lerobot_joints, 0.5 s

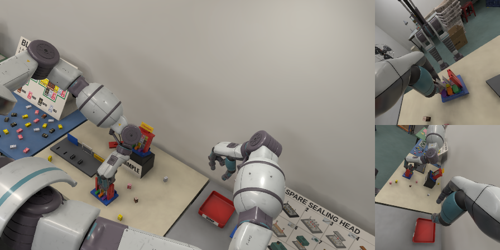R joints 80 72 -63 92 114 -75 -58, 636 -433 329, 1 0 -100, 27 96 0, 21, tips 21 29 153, 22 87 155, 9 54 93. L joints 100 17 -120 93 -50 71 59, 467 -42 82, -7 -7 -100, 100 2 -7, 0, tips 21 -42 153, 24 -70 155, 8 -55 81. Torso joints 547. Base. Camera -224 -643 1274, 69 30 -66, 53 -83 17
{"right_j1.pos": 80.2, "right_j2.pos": 71.9, "right_j3.pos": -63.5, "right_j4.pos": 92.4, "right_j5.pos": 114.3, "right_j6.pos": -74.9, "right_j7.pos": -58.1, "right_grip.pos": 18, "right_thumb_x.pos": 21.2, "right_thumb_y.pos": 29.4, "right_thumb_z.pos": 153.2, "right_index_x.pos": 22.4, "right_index_y.pos": 87.2, "right_index_z.pos": 155.2, "right_middle_x.pos": 8.9, "right_middle_y.pos": 54.1, "right_middle_z.pos": 92.7, "left_j1.pos": 99.6, "left_j2.pos": 16.6, "left_j3.pos": -120.2, "left_j4.pos": 93.3, "left_j5.pos": -50.4, "left_j6.pos": 71.0, "left_j7.pos": 59.4, "left_grip.pos": 0, "left_thumb_x.pos": 21.3, "left_thumb_y.pos": -41.9, "left_thumb_z.pos": 153.1, "left_index_x.pos": 24.4, "left_index_y.pos": -69.6, "left_index_z.pos": 155.1, "left_middle_x.pos": 8.4, "left_middle_y.pos": -55.4, "left_middle_z.pos": 80.9, "t1.pos": 546.8, "forward.pos": 0.0, "left.pos": 0.0, "turn_left.pos": 0.0}

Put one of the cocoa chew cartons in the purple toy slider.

{"right_j1.pos": 80.2, "right_j2.pos": 72.0, "right_j3.pos": -63.5, "right_j4.pos": 92.5, "right_j5.pos": 114.4, "right_j6.pos": -74.9, "right_j7.pos": -58.2, "right_grip.pos": 17, "right_thumb_x.pos": 21.3, "right_thumb_y.pos": 29.4, "right_thumb_z.pos": 153.2, "right_index_x.pos": 22.3, "right_index_y.pos": 87.0, "right_index_z.pos": 155.2, "right_middle_x.pos": 8.9, "right_middle_y.pos": 54.2, "right_middle_z.pos": 92.9, "left_j1.pos": 98.9, "left_j2.pos": 16.4, "left_j3.pos": -120.4, "left_j4.pos": 92.7, "left_j5.pos": -50.8, "left_j6.pos": 70.5, "left_j7.pos": 59.1, "left_grip.pos": 0, "left_thumb_x.pos": 21.8, "left_thumb_y.pos": -47.0, "left_thumb_z.pos": 151.7, "left_index_x.pos": 24.9, "left_index_y.pos": -64.1, "left_index_z.pos": 153.5, "left_middle_x.pos": 8.4, "left_middle_y.pos": -55.4, "left_middle_z.pos": 80.7, "t1.pos": 546.9, "forward.pos": -0.1, "left.pos": 0.1, "turn_left.pos": 0.0}
